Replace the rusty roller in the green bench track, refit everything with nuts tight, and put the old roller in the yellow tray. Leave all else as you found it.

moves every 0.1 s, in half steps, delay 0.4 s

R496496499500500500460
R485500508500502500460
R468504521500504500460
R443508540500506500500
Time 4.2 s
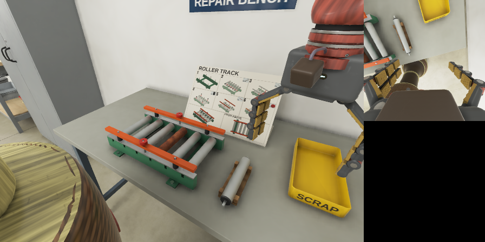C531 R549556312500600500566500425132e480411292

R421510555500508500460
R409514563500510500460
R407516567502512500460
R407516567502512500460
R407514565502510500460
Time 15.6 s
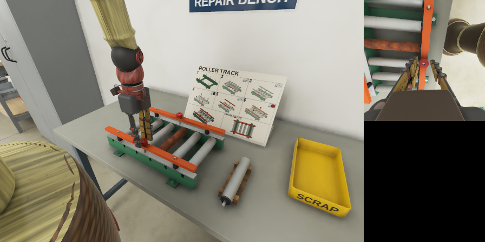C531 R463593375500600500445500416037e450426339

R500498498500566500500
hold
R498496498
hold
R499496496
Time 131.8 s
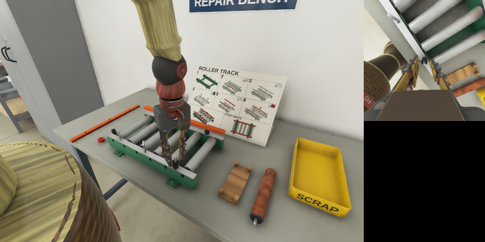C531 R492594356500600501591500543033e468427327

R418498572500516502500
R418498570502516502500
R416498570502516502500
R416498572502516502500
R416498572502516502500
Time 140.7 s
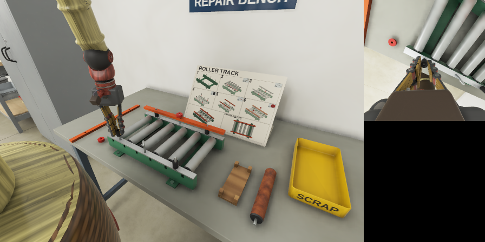C531 R435597395500600500600500492017e432433350

R500508498
R500508498
R499506496
R499504496
hold
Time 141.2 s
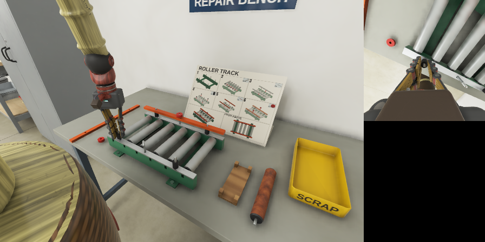C531 R435600395500600500600500492017e432435351

hold
hold
R500498498500500500516
hold
hold
hold
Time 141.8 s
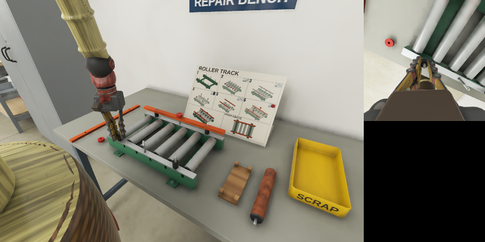C531 R435602395500600500600500492017e432437353

hold
hold
hold
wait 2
R501482496
R500462498
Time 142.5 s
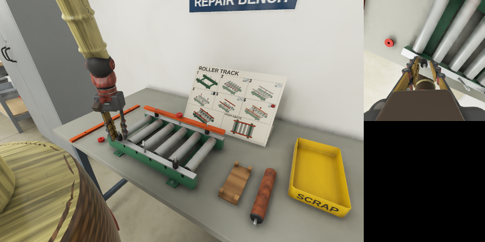C531 R435602395500600500600500492034e432437353

R497440504500502500500
R491426509500504500503
R479438531500508500500
R465462559500514500500
R453486580498520502500
R448496589498522502500
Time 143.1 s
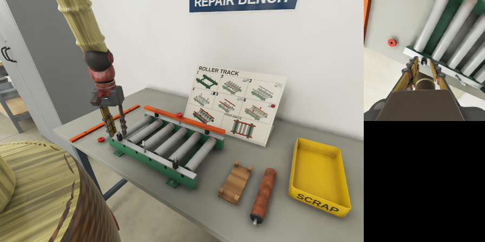C531 R435595396500600501600500491033e431432349

R448498587500522500500
R448494585502522500500
R449492583502522500500
R449494583502522500500
R448498587502522500500
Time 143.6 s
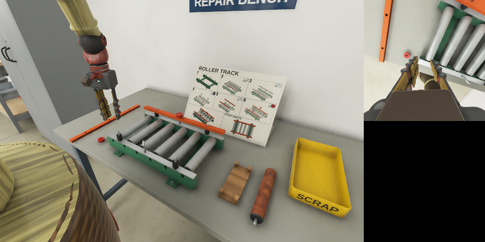C531 R425587412500600499597500477036e426432352

R448498589504522501500
R448504585504520503500
R451512579502520502500
R462538563502516500500
R475568543502512500500
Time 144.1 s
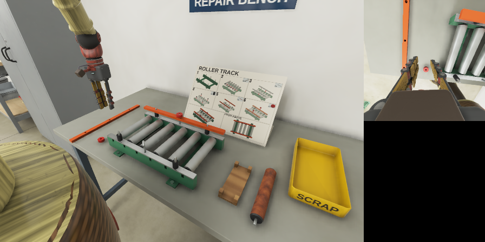C531 R410587439501600499590499456036e417445366

R487584518
R495580503
R501560496
R503540494
R501518496
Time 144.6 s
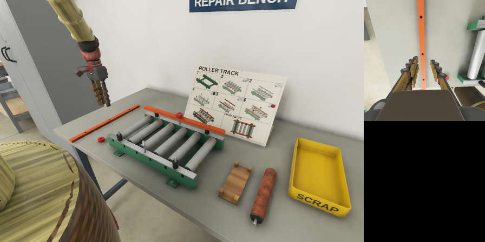C531 R401596456500600499582499443036e412460375

R501506496
R501498496502500500500
hold
hold
hold
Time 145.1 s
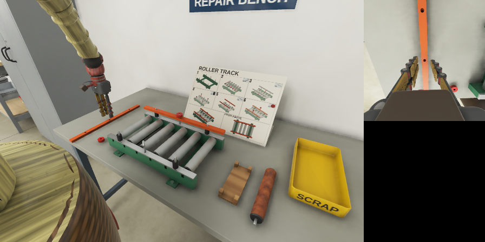C531 R400611457500600499582500443036e411471379

hold
R501512496
R501528496
R501532496
R500522498
R501510496
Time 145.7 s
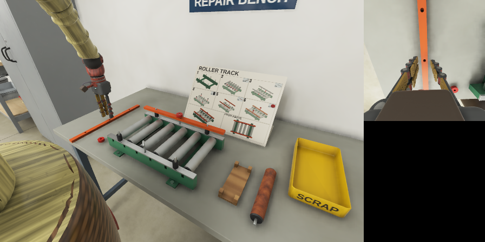C531 R400611457500600500582500443036e411471379

R501500496
hold
R501496496500500500479
hold
hold
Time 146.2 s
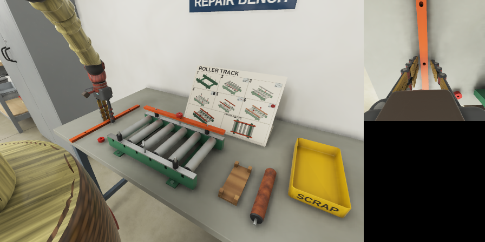C531 R400618457500600500582500443036e411477380

hold
hold
hold
hold
hold
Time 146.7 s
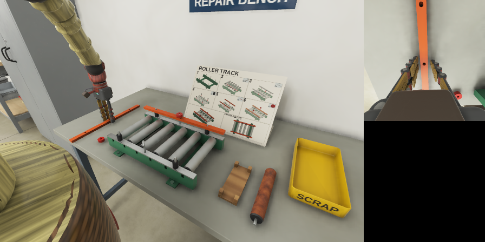C531 R400618457500600500582500443035e411477380

hold
R499496496500500500492
hold
hold
hold
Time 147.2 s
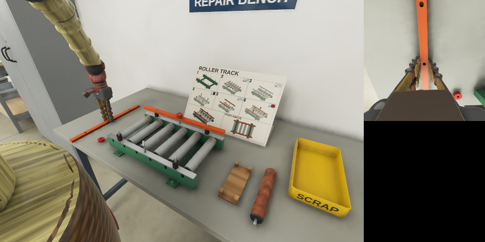C531 R400618457500600500582500443021e411477380

R500496498
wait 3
R501474496
R501448496
R500414500
R501398496
R501388496
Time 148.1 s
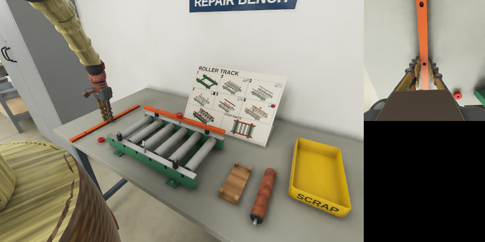C531 R400618457500600500582500443021e411477380

R503396492500498500500
R515422480500490500500
R528452462498480500500
R541478446498472500500
R551490435498466500500
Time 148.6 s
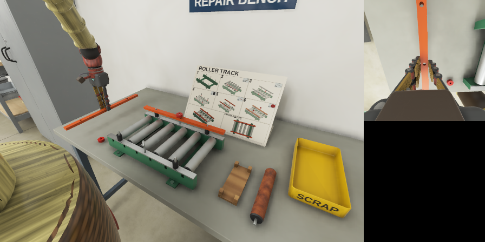C531 R400597457500600501582501443021e412461375

R553494429500462500500
R553494429500462498500
R551496429498464498500
R553496431498464498500
R553496431498462500500
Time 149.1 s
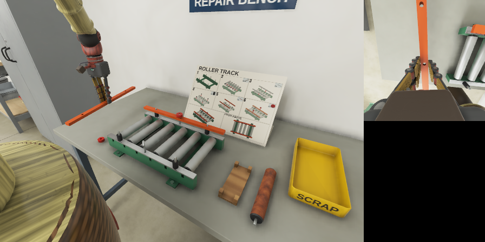C531 R409587446499600501592501461021e417447367

R553496429498462500500
R553496429498464500500
R553496429500464498500
R553496429500462498500
R553496429498462500500
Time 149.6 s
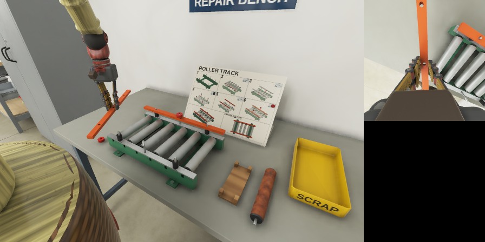C531 R424586426500600501600501499021e426436357

R553496431498464500500
R553496431498464498500
R553496429498462498500
R553496429498462500500
R553496429500464500500
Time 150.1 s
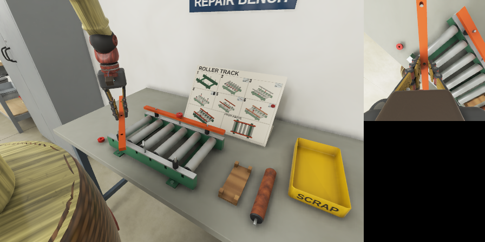C531 R437586409499600501595500531021e433430350

R553496431500464498500
R551496431498464498500
R548496437498466498500
R540500448500472498500
R528504462500480498500
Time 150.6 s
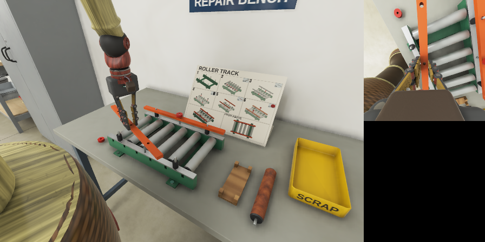C531 R451586391499600501579500561021e441425341

R516510476498488500500
R507512491
R503508496
hold
R499496496
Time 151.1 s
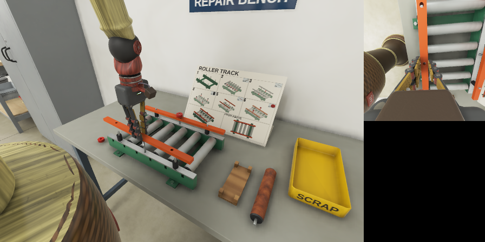C531 R463587376500600501559500581021e448423335

R499496496
hold
hold
hold
hold
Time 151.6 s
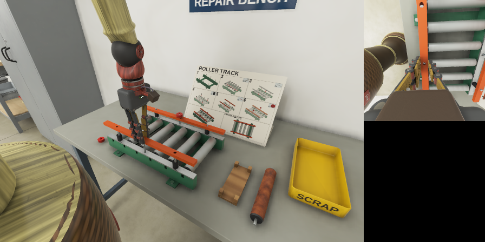C531 R464589375500600500557500582021e449424336

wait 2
R498498498
R498502498
R500506498
R500508498
R500508498
R501508496
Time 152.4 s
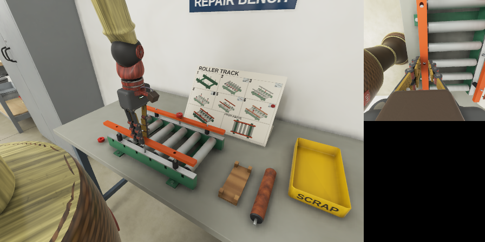C531 R463590375500600500557500582021e449425336

R499506496
R498506498
R500508498500500498500
R500508498
R500508498
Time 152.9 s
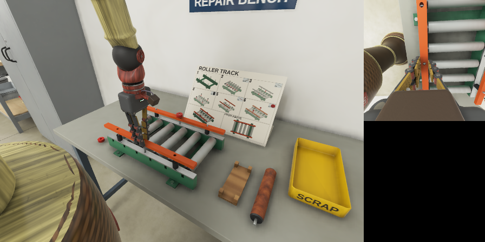C531 R463593375500600500557500582021e449427338

R500506498
R501504496
hold
hold
R500496498
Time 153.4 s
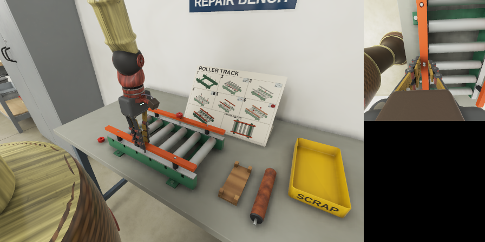C531 R463596375501600500557500582021e450429340

hold
hold
hold
R499498496500500500514
hold
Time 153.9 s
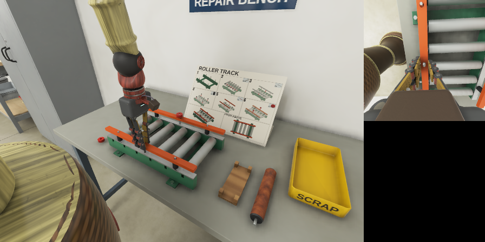C531 R464596376500600500557500582021e450429340

hold
R500496498
hold
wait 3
R499494496
R499476496
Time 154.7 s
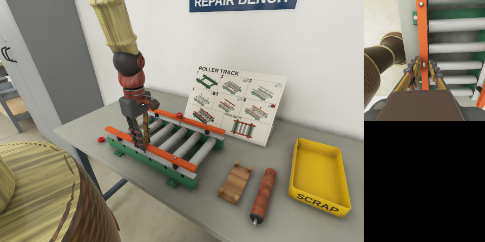C531 R464596376500600500557500582030e450429340

R492460501502496500508
R474452514502490500500
R449458527500482500500
R429472542500474500500
R415490552500468500500
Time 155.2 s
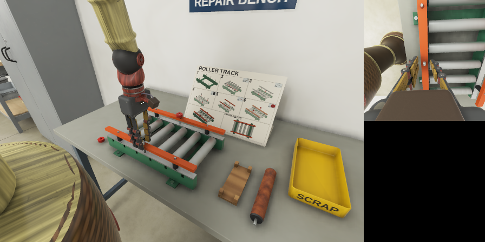C531 R463593376500600500557500582035e449428339

R411498553500464502500
R411498553500464502500
R409496553500466502500
R409496553502466502500
R409498553502464502500
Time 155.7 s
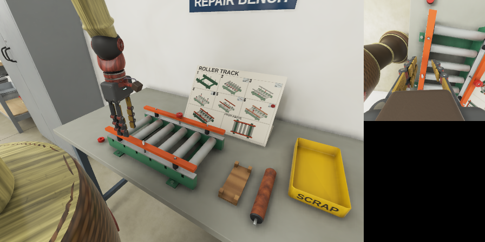C531 R444587388501600500534500594043e436424340

R409500553502464502500
R411504553500466502500
R417518550500468502500
R436546537502476502500
R456572524502484502500
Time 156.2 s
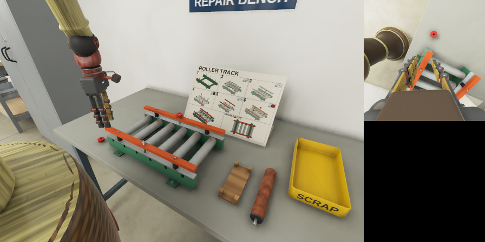C531 R420587403501600500502500600043e422428347

R480582509502492502500
R496576501
R503556496
R503534496
R501514496
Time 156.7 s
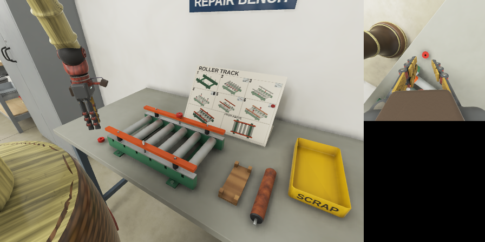C531 R405598412501600499483501598043e414438356

hold
R500498498
hold
R500498498
hold
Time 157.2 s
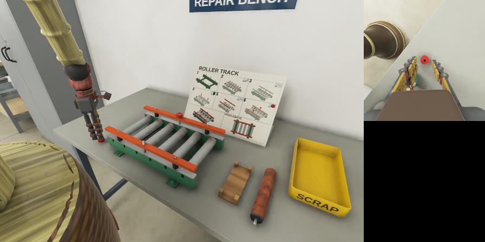C531 R405610412500600500482500598043e413448362

hold
R501498496
R500512498
R500528498
R500534500
R500526500
R500512498
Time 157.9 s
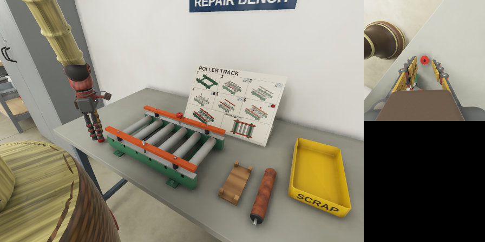C531 R405610412500600500483500598043e413449362

hold
hold
R501496496500498500480
hold
hold
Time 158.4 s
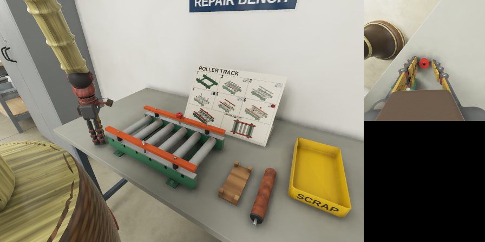C531 R406618413500600500483500598043e412455365

hold
R498496498
hold
hold
hold
hold
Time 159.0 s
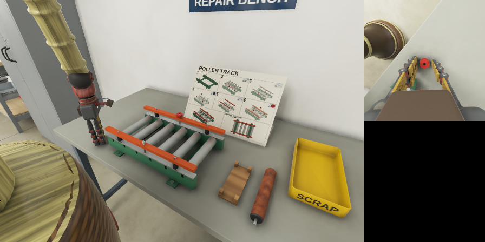C531 R406618413500600500482500598043e412455365

hold
hold
hold
R500496498502500500495
hold
hold
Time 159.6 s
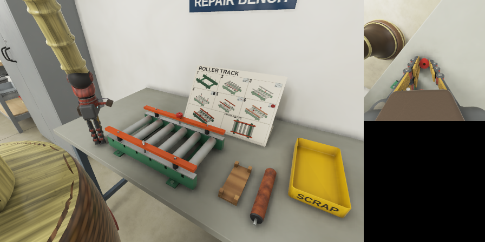C531 R405618413500600500482500598028e412455365

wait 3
R501476496
R500452498
R500424498
R501406496
R503396496
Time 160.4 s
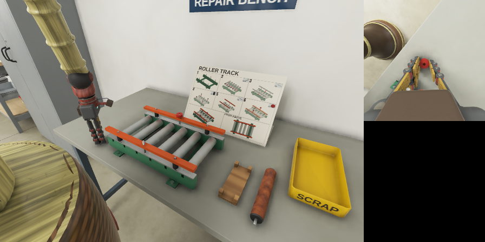C531 R406618413500600501482499598028e412455365

R509398491498498500500
R530420478498490500500
R552444466498480500500
R574472451498474500500
R585488446498470500500
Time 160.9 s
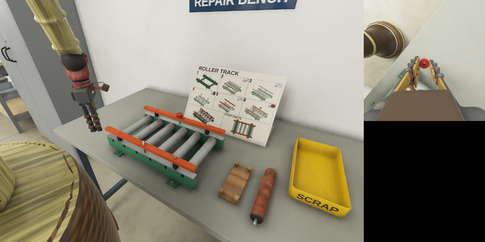C531 R406598413500600502482498598028e414439357

R590496441498468500500
R588496441498468498500
R588498441500468498500
R588498443500466498500
R588498441498466498500
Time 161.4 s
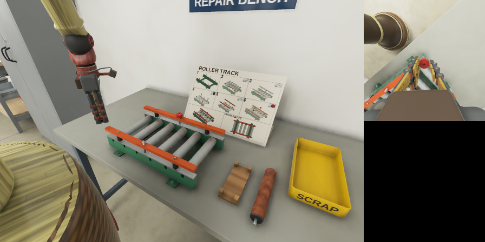C531 R421586403499600501464499593028e423428347

R588498443498468498500
R586498444500470498500
R579498447500472498500
R563500457498476498500
R543504468498482498500
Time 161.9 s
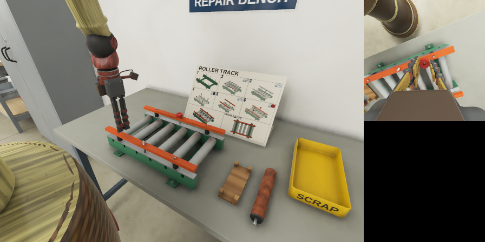C531 R444586388499600501437499578028e437424340

R525510484
R509514491500496498500
R503508496
hold
hold
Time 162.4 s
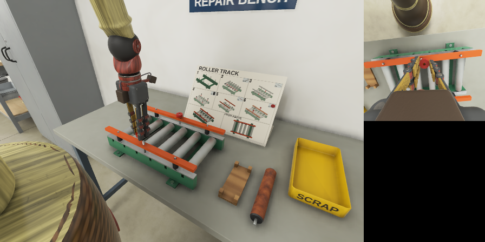C531 R462586376499600500421499561028e447422334

hold
hold
R500498498
hold
hold
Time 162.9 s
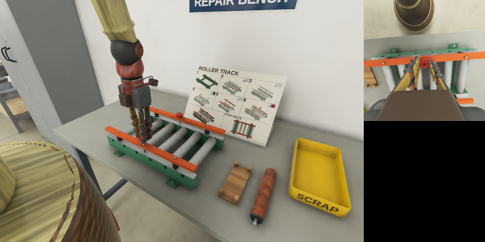C531 R464589375500600501420500560028e448424335

hold
R501498496
R500504498
R500508498
R498510498
R498508498
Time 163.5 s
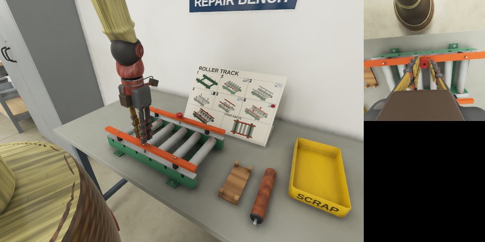C531 R464589375500600500420500560028e449424335

R500508498
hold
hold
hold
R500496500500546500500
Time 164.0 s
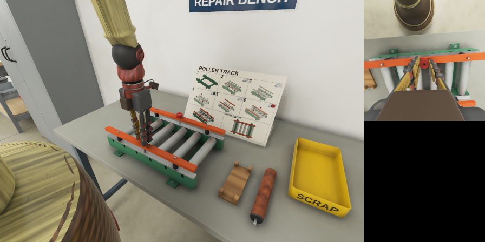C531 R464592375500600500420500560027e449426338

R500496500500592500500
R500496500500610500500
R500496500500612500500
R500496500500614500500
R500496498500614500500
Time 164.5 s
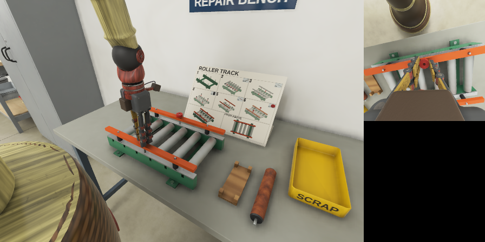C531 R463592375500600500435500576027e449426338

R500496498500612500500
R500496498500612500500
R500496498500612500500
R500496498500612500500
R500496500502610500500
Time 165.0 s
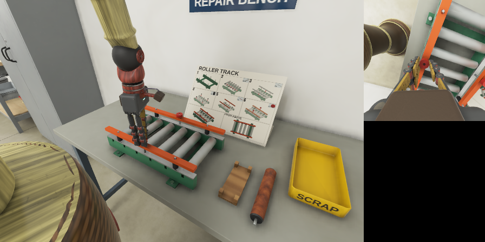C531 R464592375500600500533500594027e449426338

R500496500502610500500
R500496500502612500500
R500496500500612500500
R498498500500610500500
R498498500502610500500
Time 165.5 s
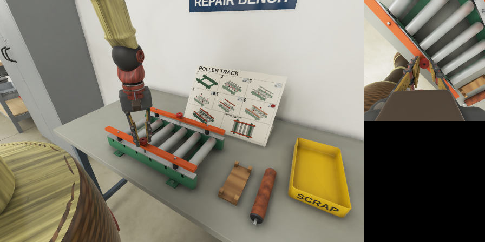C531 R464592375500600500598500520027e449426338

R498498500502612500500
R500498500502612500500
R500498500502612500500
R500498500502612500500
R500498500502610500500
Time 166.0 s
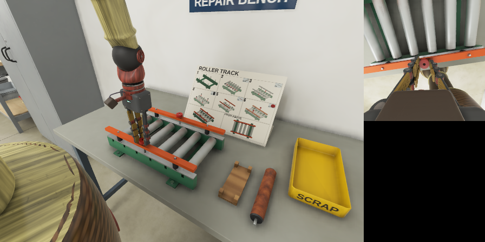C531 R464592375500600500567500426027e449427338

R500498500502610500500
R500498500502612500500
R500498500502612500500
R500498500500612500500
R500498500500612500500
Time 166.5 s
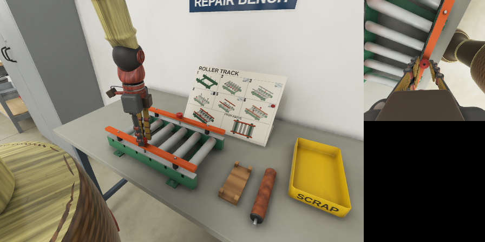C531 R464592375500600500471500404027e450427338

R500498500500610498500
R500498500502602498510
R500498500502566500500
hold
hold
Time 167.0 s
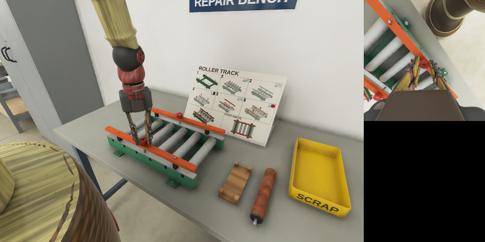C531 R464592375500600500403500477027e450426339

hold
hold
R501496496500500500500
hold
hold
